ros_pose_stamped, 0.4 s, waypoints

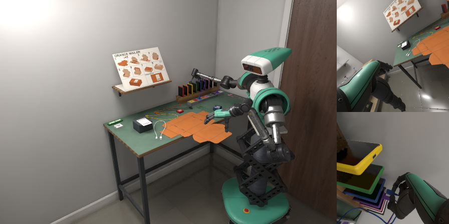R 387 -837 1042, -66 -52 -54, 59 -81 6, 2, tips 17 34 106, 20 57 108, 6 45 63, -10 43 56, -22 42 51. L 370 342 1124, 24 -13 -96, -84 46 -27, 96, tips 15 12 123, 21 -106 124, 4 -106 125, -13 -107 122, -28 -104 102. Base. Camera 552 1536 1763, 6 -91 -42, -100 -5 -4
right_pose: {position: {x: 0.3872, y: -0.8366, z: 1.0422}, orientation: {x: 0.839, y: 0.260, z: -0.446, w: 0.173}}
right_gripper: {position: 0.0017}
right_thumb: {thumb_x: 0.0174, thumb_y: 0.0343, thumb_z: 0.1059}
right_index: {index_x: 0.0197, index_y: 0.0567, index_z: 0.1079}
right_middle: {middle_x: 0.0065, middle_y: 0.0453, middle_z: 0.0628}
right_ring: {ring_x: -0.0101, ring_y: 0.0425, ring_z: 0.0559}
right_little: {little_x: -0.0219, little_y: 0.0418, little_z: 0.0508}
left_pose: {position: {x: 0.3699, y: 0.3419, z: 1.1240}, orientation: {x: -0.505, y: 0.852, z: -0.118, w: 0.068}}
left_gripper: {position: 0.0960}
left_thumb: {thumb_x: 0.0151, thumb_y: 0.0120, thumb_z: 0.1231}
left_index: {index_x: 0.0211, index_y: -0.1057, index_z: 0.1242}
left_middle: {middle_x: 0.0040, middle_y: -0.1062, middle_z: 0.1253}
left_ring: {ring_x: -0.0125, ring_y: -0.1069, ring_z: 0.1215}
left_little: {little_x: -0.0281, little_y: -0.1044, little_z: 0.1022}
base: {forward: 0.0000, left: 0.0000, turn_left: 0.000}

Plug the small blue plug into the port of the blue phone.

right_pose: {position: {x: 0.3917, y: -0.8346, z: 1.0441}, orientation: {x: 0.794, y: 0.291, z: -0.495, w: 0.199}}
right_gripper: {position: 0.0000}
right_thumb: {thumb_x: 0.0185, thumb_y: 0.0425, thumb_z: 0.1017}
right_index: {index_x: 0.0206, index_y: 0.0477, index_z: 0.1032}
right_middle: {middle_x: 0.0065, middle_y: 0.0446, middle_z: 0.0624}
right_ring: {ring_x: -0.0106, ring_y: 0.0421, ring_z: 0.0564}
right_little: {little_x: -0.0212, little_y: 0.0410, little_z: 0.0514}
left_pose: {position: {x: 0.3698, y: 0.3421, z: 1.1239}, orientation: {x: -0.505, y: 0.852, z: -0.119, w: 0.068}}
base: {forward: 0.0000, left: -0.0002, turn_left: 0.000}
